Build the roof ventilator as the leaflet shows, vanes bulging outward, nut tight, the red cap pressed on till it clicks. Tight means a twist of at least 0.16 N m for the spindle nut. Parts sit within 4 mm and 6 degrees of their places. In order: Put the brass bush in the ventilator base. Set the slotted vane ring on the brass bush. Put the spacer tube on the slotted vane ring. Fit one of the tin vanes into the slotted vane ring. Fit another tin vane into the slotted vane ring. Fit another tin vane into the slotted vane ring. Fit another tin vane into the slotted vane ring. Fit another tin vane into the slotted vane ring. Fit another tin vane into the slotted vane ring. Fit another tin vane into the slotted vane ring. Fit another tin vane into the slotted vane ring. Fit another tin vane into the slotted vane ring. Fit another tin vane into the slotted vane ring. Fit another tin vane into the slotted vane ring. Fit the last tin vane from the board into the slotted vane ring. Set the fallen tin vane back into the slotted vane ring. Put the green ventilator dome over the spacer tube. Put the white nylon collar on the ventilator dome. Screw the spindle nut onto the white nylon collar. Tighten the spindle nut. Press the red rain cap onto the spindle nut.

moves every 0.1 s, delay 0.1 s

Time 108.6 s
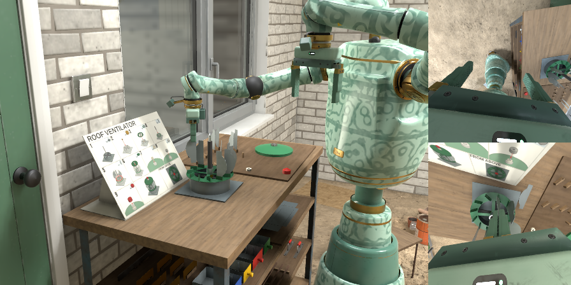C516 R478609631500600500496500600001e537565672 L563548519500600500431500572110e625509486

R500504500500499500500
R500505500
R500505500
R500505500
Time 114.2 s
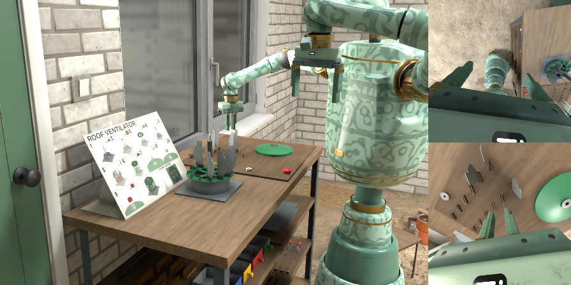C516 R517623721500600500587500550022e582542740 L563548519500600500431500572110e625509486

R502517501
R501512500
R500507500500500500478
R500503500
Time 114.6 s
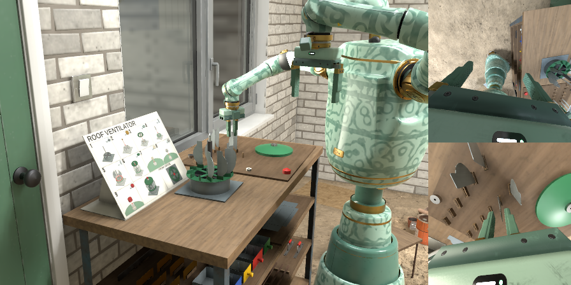C516 R518630721500600500587500550021e581544740 L563548519500600500431500572110e625509486

hold
hold
R500499500
R500492500
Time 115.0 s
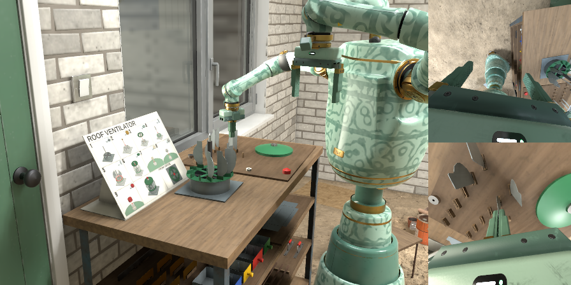C516 R518630721500600500587500550001e581544740 L563548519500600500431500572110e625509486

R500484499
R498477495501499501500
R493475489502496501500
R484479473504490503500
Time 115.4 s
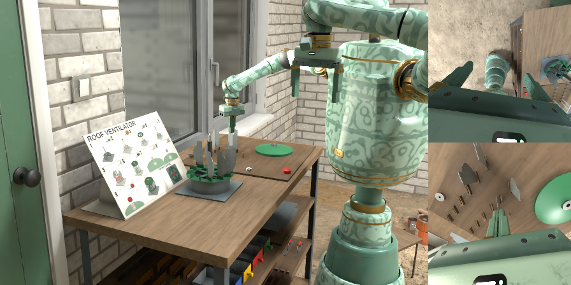C516 R517623720499600501586500551001e582542740 L563548519500600500431500572110e625509486

R474484457506484505500
R468487447508480506500
R466487443508479507500
R465486441508479509500
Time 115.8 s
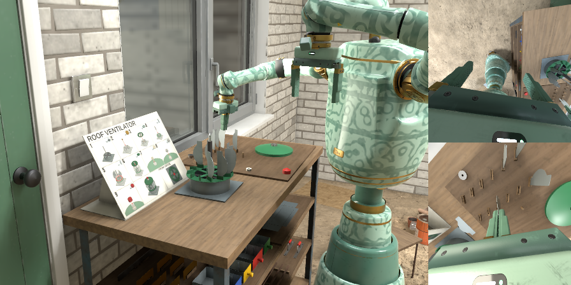C516 R504616699490599510569500573001e571556733 L563548519500600500431500572110e625509486

R466485442507479510500
R466485442507479510500
R466486441506479510500
R466486439504478511500
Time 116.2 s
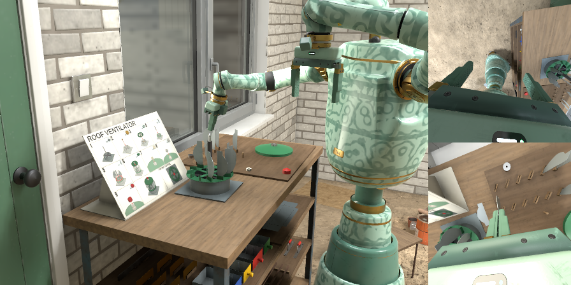C516 R490609675472595514544500590001e557567717 L563548519500600500431500572110e625509486

R467486439503478511500
R466487439503479513500
R467488439503480513500
R476492443501481503500
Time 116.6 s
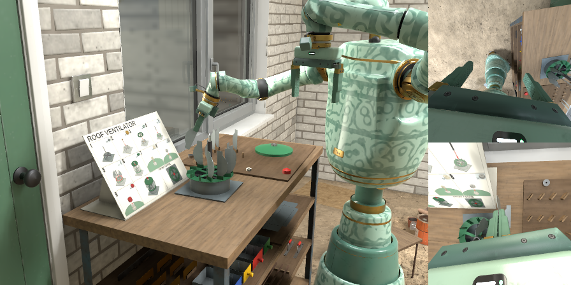C516 R477605652456589508519500598001e549571704 L563548519500600500431500572110e625509486

R487495448499482489500
R503502462499486474500
R514507474500490465500
R515513485500493470500
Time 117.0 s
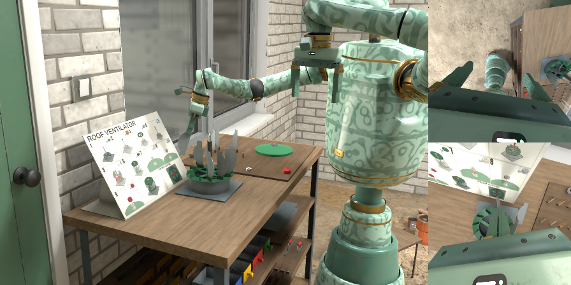C516 R475604632483599500494499600001e538566679 L563548519500600500431500572110e625509486

R511517493500496482500
R506513499501499492500
R503505501
R501500500500500500500
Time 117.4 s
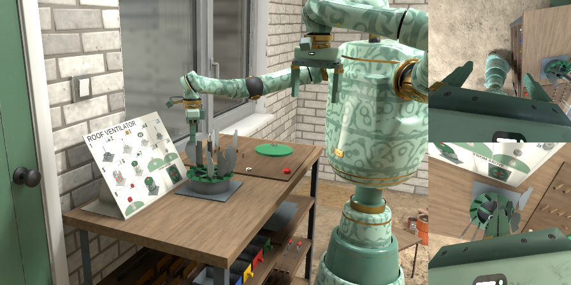C516 R478609630500600500490500600001e537565671 L563548519500600500431500572110e625509486

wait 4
R500499501
hold
R500499501
R500500501
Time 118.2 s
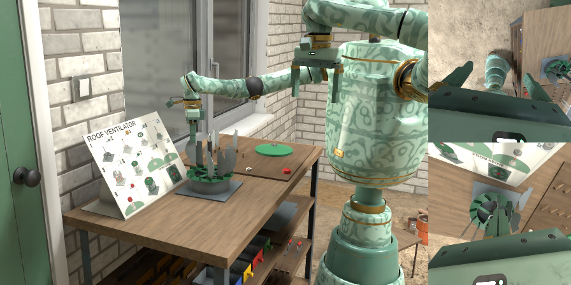C516 R478609630500600500490500600001e537565671 L563548519500600500431500572110e625509486

hold
hold
R500500499
R499502499500499500500
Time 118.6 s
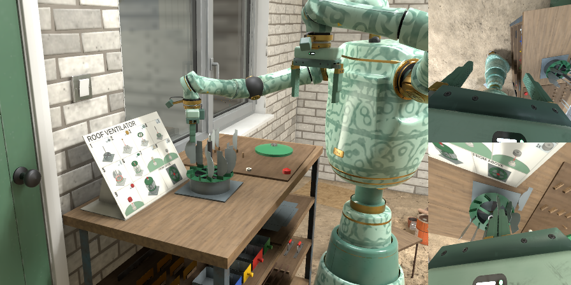C516 R477610630500600500490500600001e537565671 L563548519500600500431500572110e625509486

R499503499
R500504500
R500504500
R500505500
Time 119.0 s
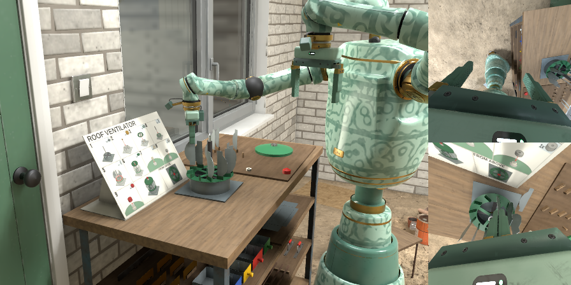C516 R477611630500600500489500599001e537565670 L563548519500600500431500572110e625509486

R500505500
R501505500
R501504500500499500500
R500504499500498500500
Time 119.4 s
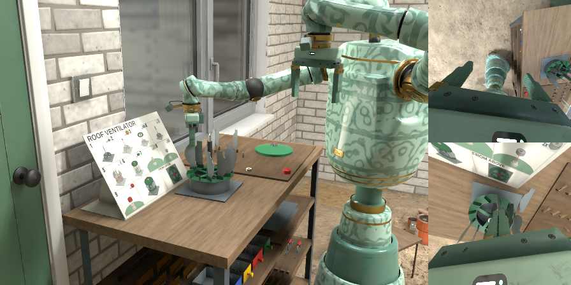C516 R477614630500600500489500599001e537566670 L563548519500600500431500572110e625509486

R499505499500497500500
R499505499500497500500
R500503499
hold
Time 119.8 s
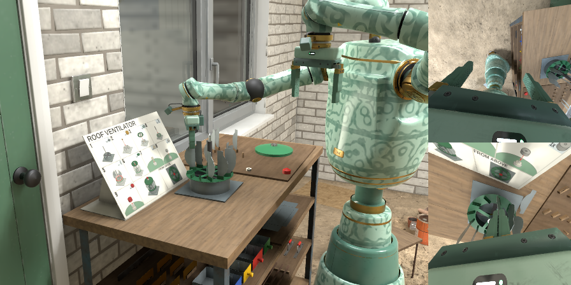C516 R477616629501600500485500599001e537567669 L563548519500600500431500572110e625509486

R500500500
hold
hold
R504499506500509501500
R507499511501519501500
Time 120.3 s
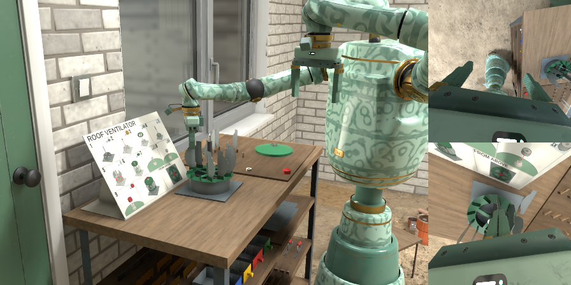C516 R477616630500600500490500599001e538567670 L563548519500600500431500572110e625509486

R511500514501525500500
R512500514500527500500
R511500512500524500500
R510500509500519500500
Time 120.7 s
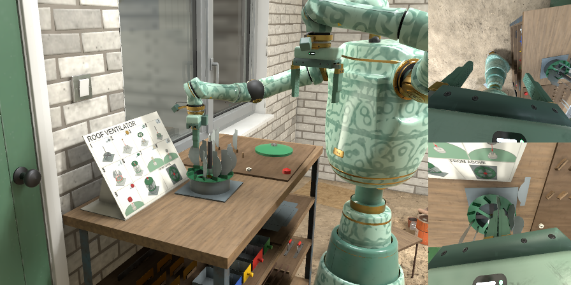C516 R482616635500600500526500597001e539570679 L563548519500600500431500572110e625509486

R507499506500513500500
R505499504500509500521
R503500502
hold
